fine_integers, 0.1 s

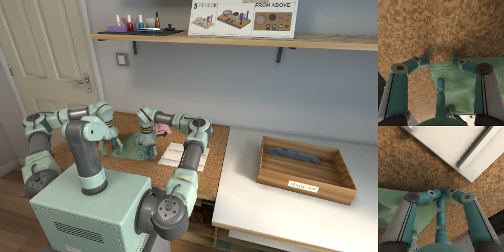R 464 51 13, 0 0 -100, -99 -10 1, 2, tips 0 -10 144, 8 5 144, -8 5 144. L 452 257 19, 0 -2 -100, 91 41 0, 54, tips 0 35 147, 30 -18 147, -30 -18 147. Base. Camera -332 -365 666, 85 22 -47, 25 -97 1
46362,5089,1342,23265,-21026,-23,238,0,-955,14447,762,472,14389,-779,462,14379,45219,25702,1894,16921,26298,-231,5392,0,3515,14723,3012,-1779,14659,-2993,-1766,14687,0,0,0

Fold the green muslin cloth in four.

46398,5090,1213,23264,-21025,-18,0,0,-555,14247,156,71,14081,-179,62,14079,44613,25644,1847,15629,27064,-432,5233,0,3422,14622,3026,-1785,14636,-2945,-1755,14692,-2,-20,-1
